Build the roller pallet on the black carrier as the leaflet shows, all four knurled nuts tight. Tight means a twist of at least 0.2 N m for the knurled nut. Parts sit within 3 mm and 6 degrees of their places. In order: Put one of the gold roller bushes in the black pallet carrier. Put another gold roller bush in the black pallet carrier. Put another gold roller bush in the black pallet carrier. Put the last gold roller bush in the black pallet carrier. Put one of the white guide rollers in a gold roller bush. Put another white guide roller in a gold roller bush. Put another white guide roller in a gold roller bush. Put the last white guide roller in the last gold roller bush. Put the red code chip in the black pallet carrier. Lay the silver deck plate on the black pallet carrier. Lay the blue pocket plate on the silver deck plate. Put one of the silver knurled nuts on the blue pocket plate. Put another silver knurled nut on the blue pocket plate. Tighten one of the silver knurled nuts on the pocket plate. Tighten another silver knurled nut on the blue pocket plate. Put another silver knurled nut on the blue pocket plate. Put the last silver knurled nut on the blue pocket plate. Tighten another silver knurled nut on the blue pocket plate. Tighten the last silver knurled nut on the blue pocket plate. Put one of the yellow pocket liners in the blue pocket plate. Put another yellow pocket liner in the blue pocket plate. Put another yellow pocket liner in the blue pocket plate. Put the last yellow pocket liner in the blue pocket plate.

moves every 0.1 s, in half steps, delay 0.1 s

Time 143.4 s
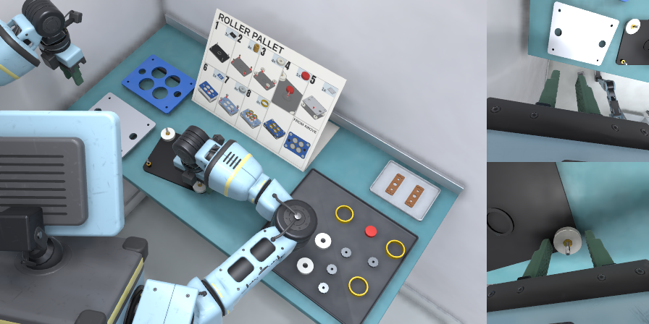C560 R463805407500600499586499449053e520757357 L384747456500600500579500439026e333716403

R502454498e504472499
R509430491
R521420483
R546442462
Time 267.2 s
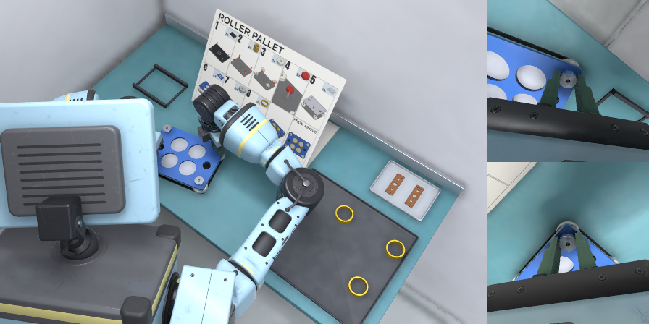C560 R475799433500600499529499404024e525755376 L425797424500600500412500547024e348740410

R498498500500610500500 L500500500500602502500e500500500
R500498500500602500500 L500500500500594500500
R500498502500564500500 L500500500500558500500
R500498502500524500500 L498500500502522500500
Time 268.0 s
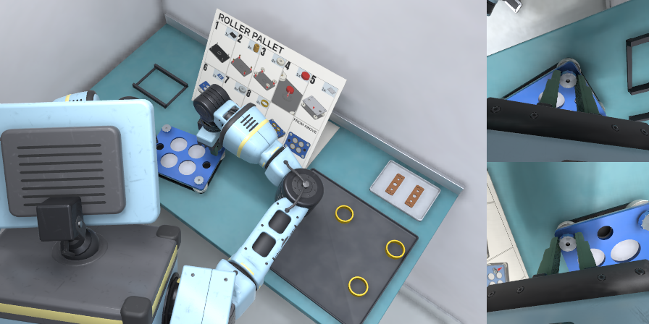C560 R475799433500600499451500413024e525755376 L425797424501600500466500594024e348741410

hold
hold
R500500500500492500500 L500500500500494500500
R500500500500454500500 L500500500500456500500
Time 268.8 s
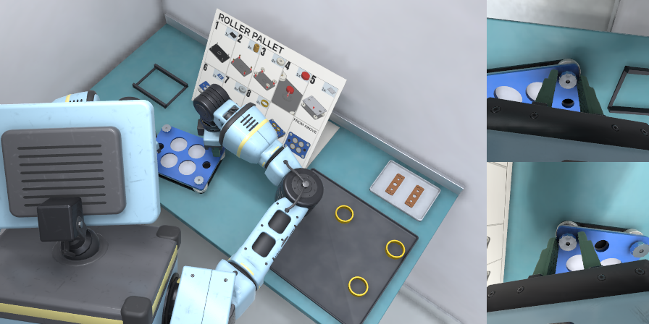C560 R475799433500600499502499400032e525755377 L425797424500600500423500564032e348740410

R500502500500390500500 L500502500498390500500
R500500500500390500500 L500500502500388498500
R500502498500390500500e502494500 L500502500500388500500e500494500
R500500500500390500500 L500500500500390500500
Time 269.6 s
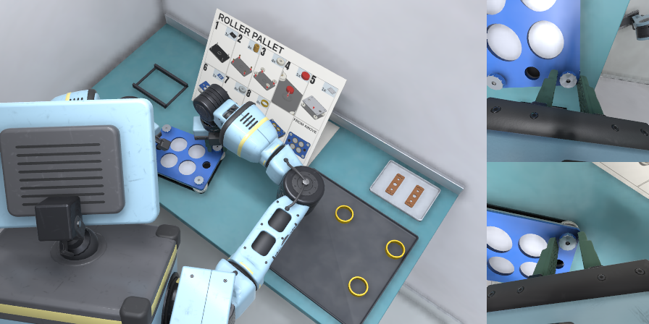C560 R475798433500600500599500510032e525752376 L425797424500600501442500418032e349737410

R500498500500390500500e502496502 L500500500498390500500
R500498500500390500500 L500498500500390500500e502486498
R500498500500390500500 L502496500500388498500
R500500500500390500500 L500500500500390498500e500488498
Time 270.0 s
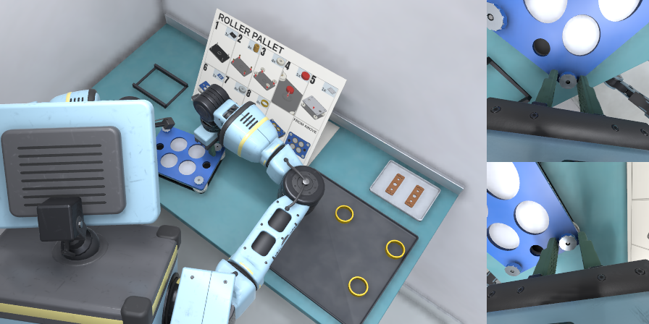C560 R475798433500600499560500580032e525752376 L425797424500600500520500402032e349736410

R500502500500388500500 L500502500498390500500
R500500500502390500500e505494497 L500500500498390500500
R500500500500390500500 L500500500500390500500
R502498500500390500500 L500498500500390498500e502486498
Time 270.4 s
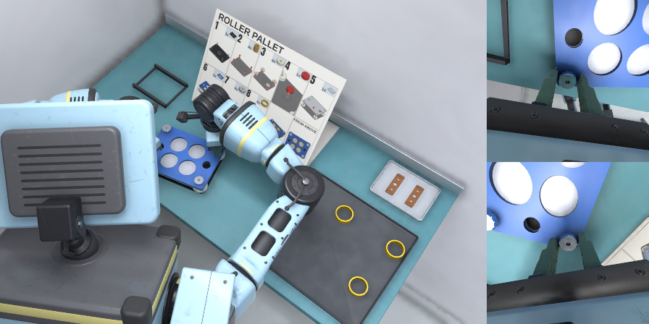C560 R475799433500600500483500598032e526752376 L425797424500600499586500448032e349734410

R500500500500390500500 L500500500500388498500
R500500500500390500500 L500500500500388500500e503482496
R500504500500388500500 L500502500498390500500
R502500500500388500500e504496499 L502498500500390498500e502486498
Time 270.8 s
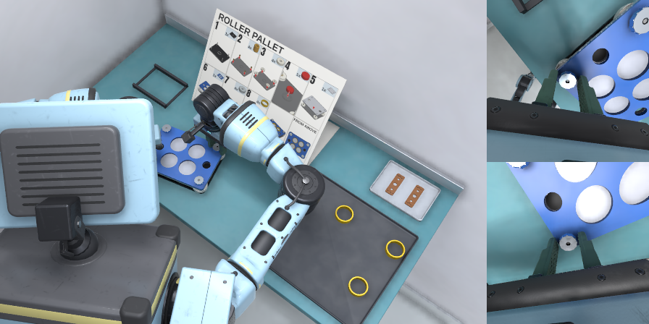C560 R475799433500600499416501555032e525751376 L425797424500600500596500528032e350731409

R500498500500390500500 L500500500500390498500
R500500500500390500500 L500500498500390500500e507480495
R500500500502398502500 L500498500498396500500
R500500500500436500500 L500500500500436500500
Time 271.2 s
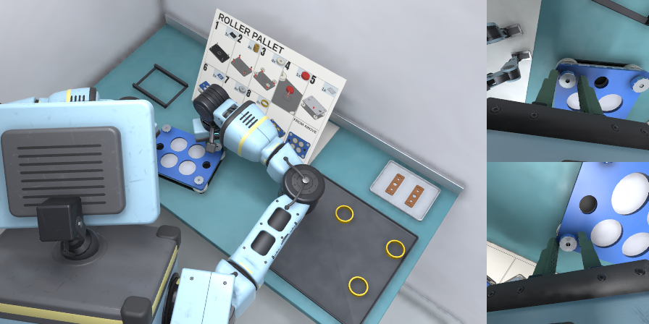C560 R475798433501600499403500475032e525750376 L425797424500600500545500589032e350727408

R500500500500476500500 L498500502500476500500
R500500500
L500500500
hold
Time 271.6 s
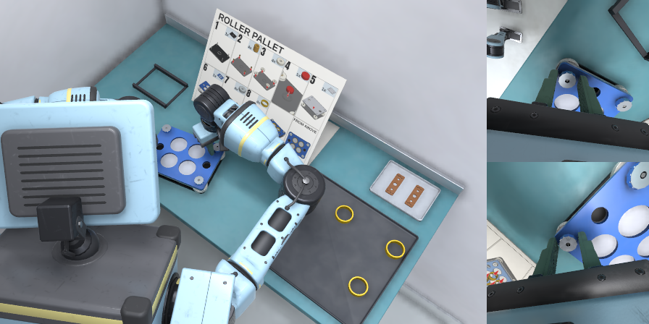C560 R475798433500600499414500448032e526751376 L425797424500600500517500599032e351726408

hold
R500500500500500500468 L500500500500500500468
hold
hold
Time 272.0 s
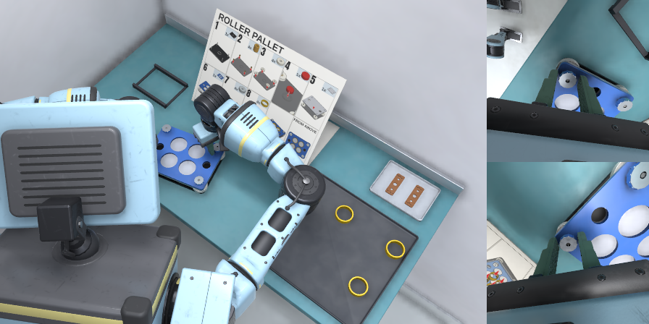C560 R475798433500600499414500449025e526751376 L425797424500600500517500599027e351726408

hold
R500500500500524500500e500494500 L500500500500526500500
R500500500500568500500 L500500500500570500500
R500500500500600500500 L500500500500600500500e497514504
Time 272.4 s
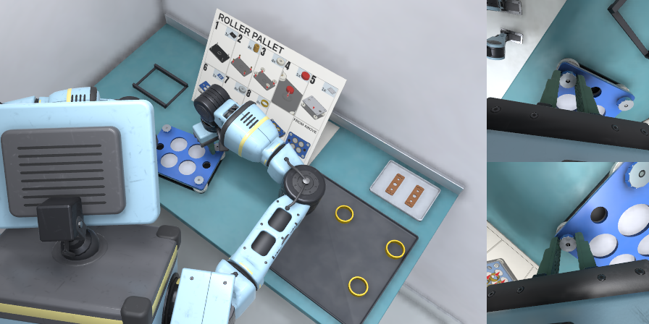C560 R475798433500600499411500454024e526750376 L425797424500600500524500597024e351727408

R500500500500610500500 L500500500500608500500
R502500500500610500500 L500500500502610500500e497514504
R502500500500610500500 L500500502502610500500
R502500500498612500500 L500500502500610500500e500510502
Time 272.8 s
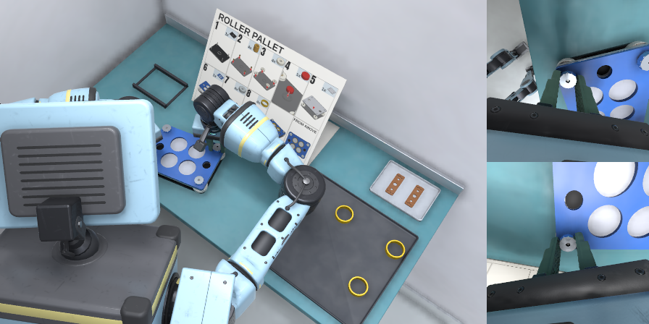C560 R475798433500600500408500539024e526751376 L425797423500600500590500543024e349731409

R502500500498612500500e500500502 L500500500500610500500
R502500500500610500500 L500500500502612500500
R502500500500610500500 L500500500502612502500e500512502
R502500500498612500500 L500500500502610502500
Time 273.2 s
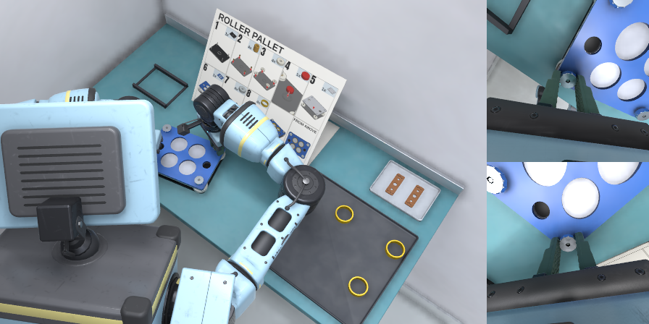C560 R475799433500600500457500590024e526751376 L425797424501600500596499473024e349733409

R502500498498612500500 L500500500500610502500e500508502
R502500498498610500500 L500500500500610502500
R502500498498610500500e500500500 L500500500502610502500
R502500498498612500500 L500500500502610500500
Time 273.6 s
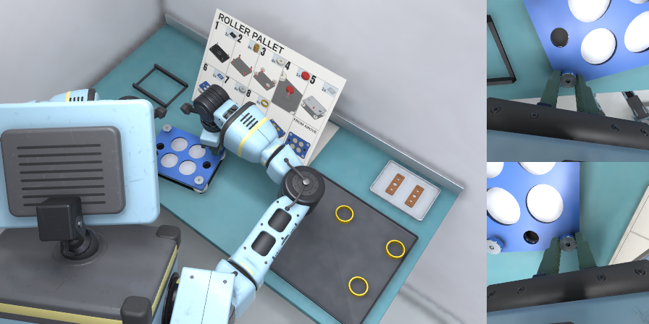C560 R475799433500600500537500593024e525752376 L425797424500600499546499411024e349735410

R500500498498612500500 L500500500502612500500e500502502
R500500498498610500500e500502500 L500500500502612500500
R500500498498610500500 L500500500502610500500
R500500500500610500500 L500500500502610500500
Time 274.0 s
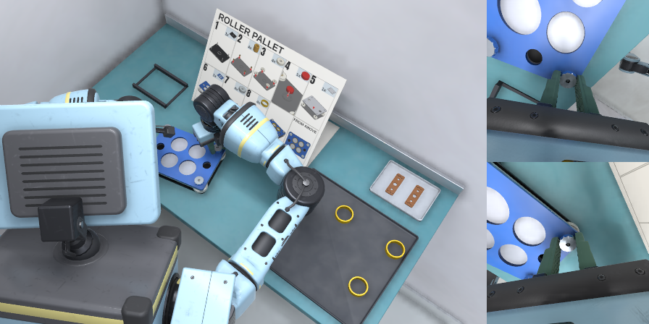C560 R475799433501600500593500536024e525753376 L425797424500600499466500406024e349736410

R500500500500610500500 L500500500502610500500
R498500500500610500500e500500500 L500500500502612500500
R498500500500610500500 L500500500502612500500
R498500500500612500500 L500500500502610500500e500500500
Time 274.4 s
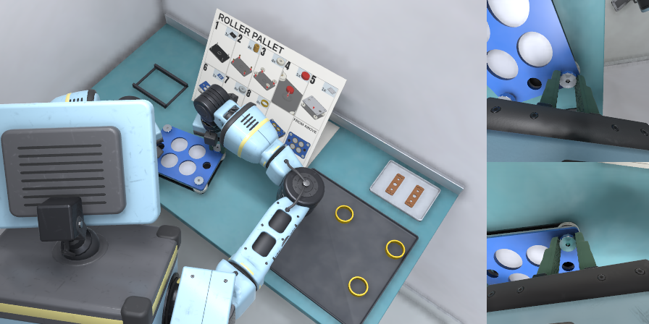C560 R476799433501600499590499456024e525754376 L425797424500600500408500461024e349739410

R498500500500612500500 L500500500500610502500
R498500502500610500500 L500500500500610502500
R498500502500610500500 L500500500502610500500e500504500
R498500502500610500500 L500500500502612500500
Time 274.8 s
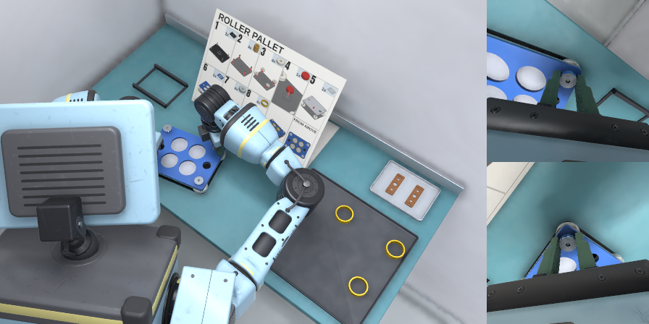C560 R476799433500600499529499404024e525755376 L425797424500600500409500540024e349740410

R498500500500610500500 L500500500500612500500
R498500500500586500500e502502500 L500500500500586502500
R498500500500542500500 L498500500500542500500e500496500
R498500502500512500500
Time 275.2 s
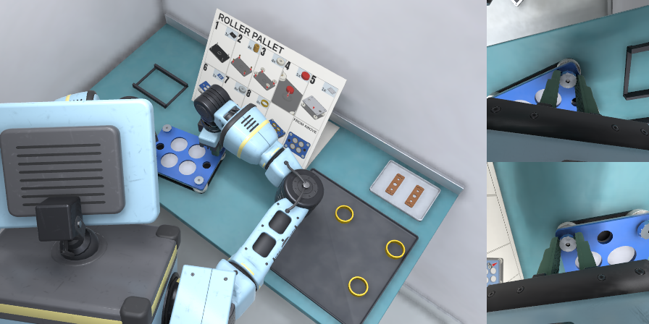C560 R476799433500600499456500410024e525755376 L425797424500600500461500592024e349742410

hold
hold
R500500500500500500510 L500500500500500500510
R500500500500500500508 L500500500500500500508
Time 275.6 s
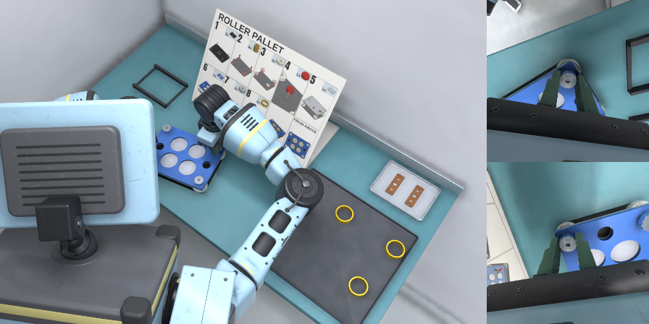C560 R476799433500600499451500413024e525755376 L425797424500600500466500594024e348741410

hold
hold
R500500500500482500500 L500500500500482500500
R500500500500440500500 L500500500500440500500
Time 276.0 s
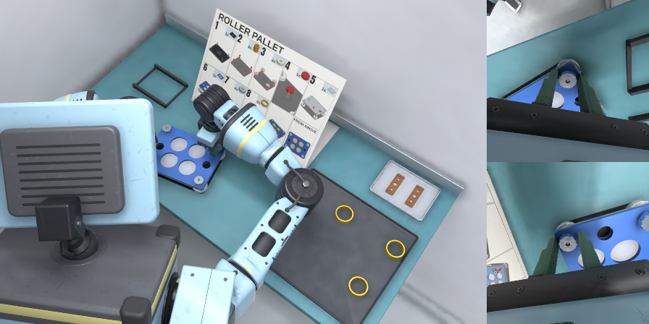C560 R475799433500600499452500412032e525755376 L425797424500600500465500594032e348741410

R500500500500406500500 L500500500500406500500e502496500
R500500500500392500500e505492497 L500500498500392500500
R500500500500390500500 L500500498500390500500
R500498500500388500500 L500498500500390500500
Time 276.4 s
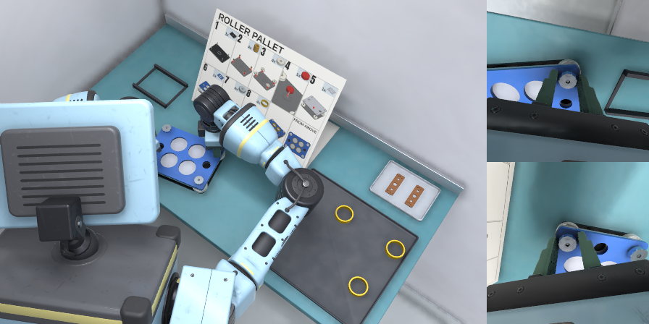C560 R475799433501600499508499400032e525754376 L425798424500600500419500559032e349740410

R500502498500390500500 L500502502500390500500e502498500
R500500500500390502500e502490500 L500500502500388498500
R500500500500390500500 L500500500500388498500
R500498500500390500500 L500500500500390500500e502488498
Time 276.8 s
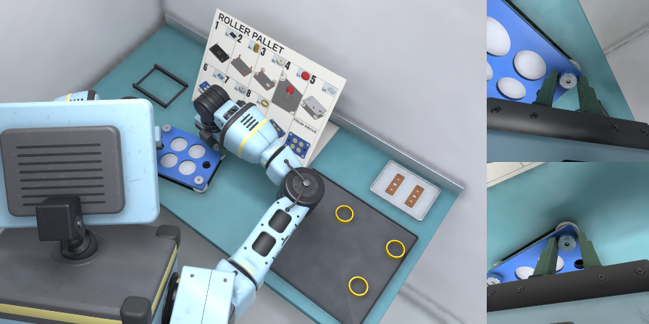C560 R475799433500600499579500438032e525753376 L425797424500600500402500481032e349739410

R500500500500388500500 L500500500498390500500
R500500500500388500500 L502498500498390498500
R500502500500390500500 L500504498498390500500e500498500
R500500500500390500500 L500500500500390500500
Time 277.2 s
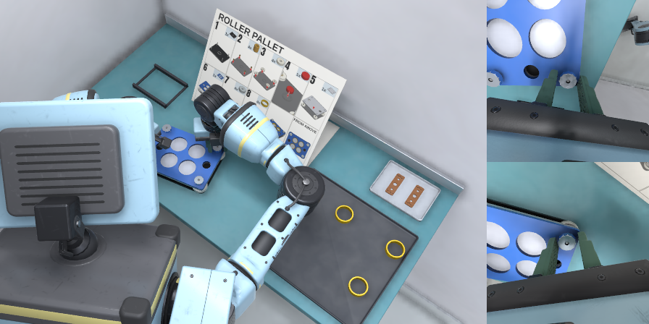C560 R476799433500600499597500526032e525752376 L425797424500600500456500410032e349738410

R500500500500390500500e502492500 L500498500500390500500e500488498
R500498500502390500500 L500498500500390500500
R500500500500390500500 L500500500500388500500e500488498
R500500500500390500500 L500500500498388498500
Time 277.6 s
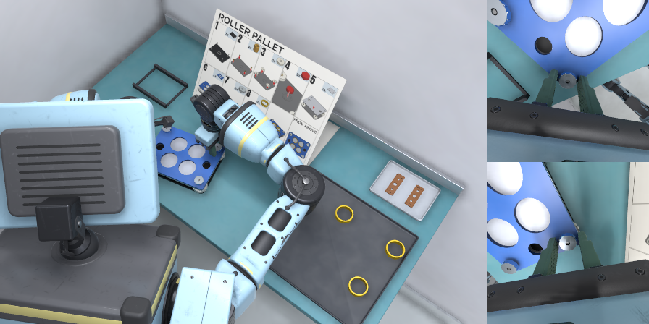C560 R475799433500600500556500583032e526751376 L425797424500600500526500404032e349736410

R500500500500390500500 L500500500500390498500
R500502500500390500500 L498502500500390500500e500488500
R500500500500388500500e500494502 L500500500498390500500
R500500500500388500500 L502498500498390498500
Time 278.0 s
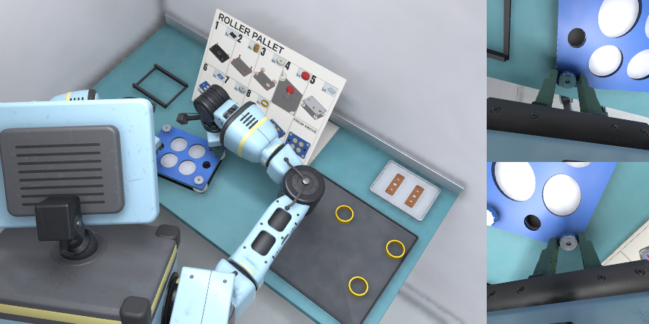C560 R475799433500600499477501597032e525751376 L425798424500600500589500454032e349734410

R500498500502390500500 L500498500500390498500e502488498
R500500500502390500500 L500500500500390500500
R502500500500390500500e502494498 L500500500500390500500
R500500500500390500500 L500500500500390500500e505484497
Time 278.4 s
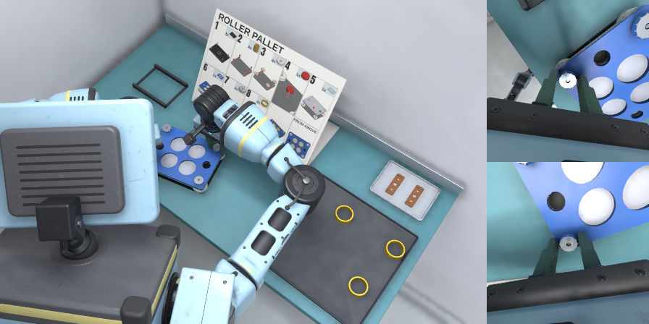C560 R475799433500600500413500549032e526751376 L425797424500600500594500534032e349732409

R500500500500390500500 L500500500500388498500
R500500500500388500500e498496502 L500500500500388498500
R500500500500406500500 L500498500498406498500
R500500500500448500500 L500500500498450500500
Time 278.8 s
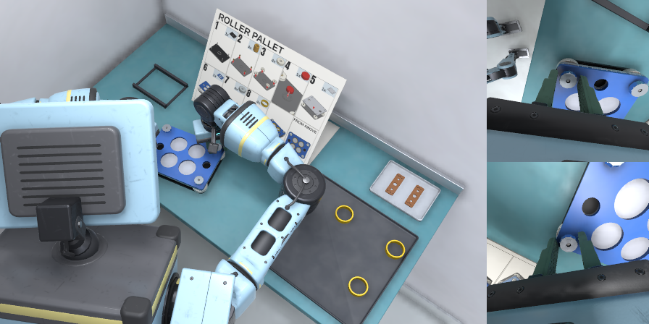C560 R476799433500600499405500469032e526750376 L425797424500600500539499592032e350729409

hold
L500500500500498500500
hold
hold
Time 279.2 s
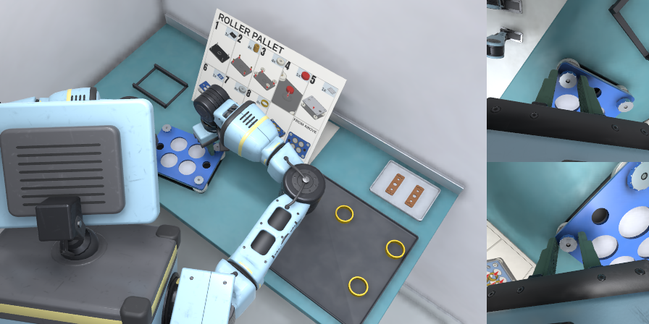C560 R476799433500600499414500449032e526749376 L425797424500600500517500599032e350728409

R500500500500500500468 L500500500502502500468
hold
L500500500500500500500
hold
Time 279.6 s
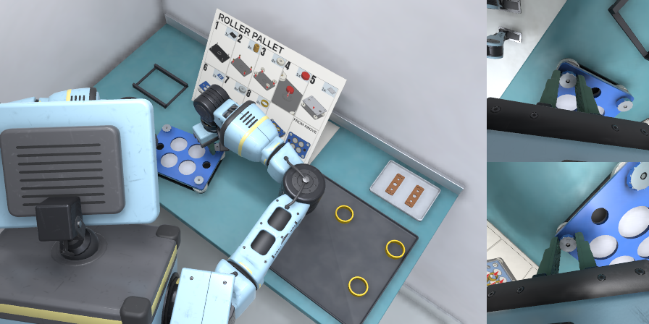C560 R475799433500600499414500449024e526749376 L425797424500600500518499598024e350728408

R500500500500518500500 L500500500500516500500
R500500500500560500500 L500500500500560500500e498506502
R500500500500594500500 L500500500500596502500
R500500500500608500500 L500500500500608502500
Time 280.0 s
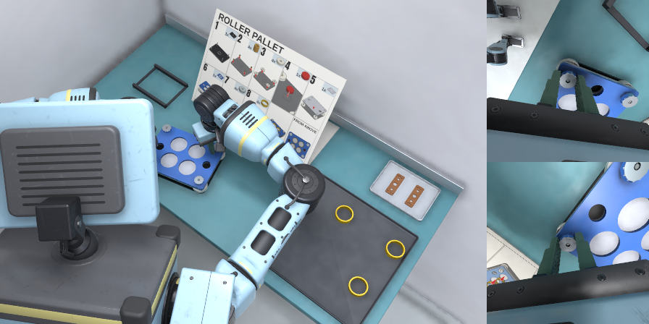C560 R475799433500600499406500466024e526749376 L425797424500600500536500593024e350729409

R502500500500610500500 L500500500500610500500e498512502
R502500500500612500500e502498500 L500500500500610500500
R502500500500612500500 L500500500500610500500
R502500500500610500500 L500500500502610502500
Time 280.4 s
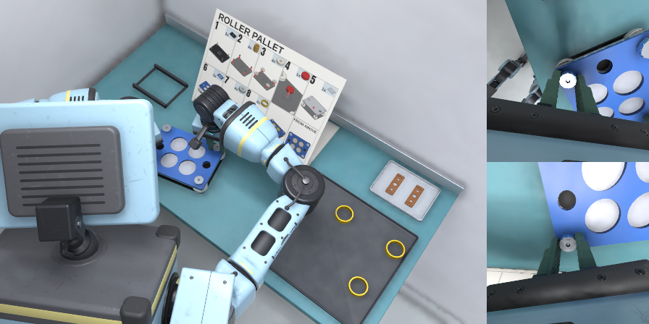C560 R475799433500600499416500554024e526750376 L425797424501600500596499528024e349732409

R502500500500610500500 L500500500502612502500e500510502
R504500501500612500500 L500500500500612500500
R504500501500612500500 L500500500500610502500e500506502
R504500499500612500500e500496502 L500500500500610502500
